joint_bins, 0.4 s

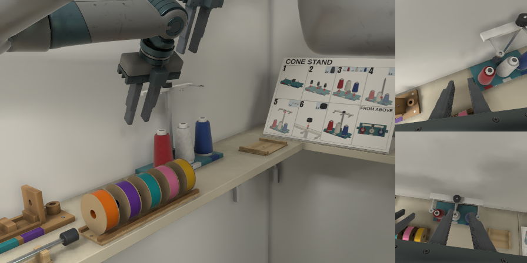R joints 111 29 -113 114 78 -65 77, 639 -92 329, 40 8 -91, 19 -98 0, 38. L joints 69 33 -88 126 37 -93 89, 584 104 182, 54 0 -84, -2 -100 -1, 32. Torso joints 819. Base. Camera -198 538 365, 76 -60 -25, -62 -78 -4

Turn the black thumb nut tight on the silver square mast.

128 128 128 128 128 128 128 77 127 134 130 123 140 136 117 64 128 128 128 128
